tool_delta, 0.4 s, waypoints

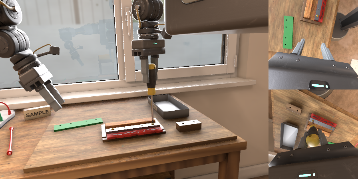R 46 109 619, 1 100 -1, -68 0 -73, 33. L -237 162 559, 47 88 10, 20 0 -98, 56. Camera 1048, -1 23 97, 100 5 0

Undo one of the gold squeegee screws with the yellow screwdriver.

R501503505501499416468 L499499500500500500500
